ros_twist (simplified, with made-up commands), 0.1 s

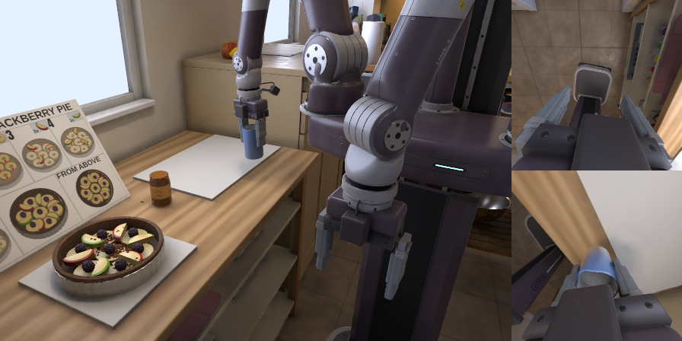R -44 -471 134, -4 6 -100, -17 -98 -5, 57. L 349 2 143, 0 0 -100, 0 -100 0, 94. Base. Camera 781 128 502, -74 -53 -42, -58 81 0

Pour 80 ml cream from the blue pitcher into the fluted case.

right_twist: {linear: {x: 0.167, y: -0.106, z: 0.001}, angular: {x: -0.01, y: 0.04, z: 0.93}}
right_gripper: {position: 0.044}
left_twist: {linear: {x: -0.001, y: -0.005, z: 0.000}, angular: {x: 0.00, y: 0.00, z: 0.00}}
left_gripper: {position: 0.094}
cmd_vel: {linear: {x: 0.000, y: 0.000}, angular: {z: 0.00}}
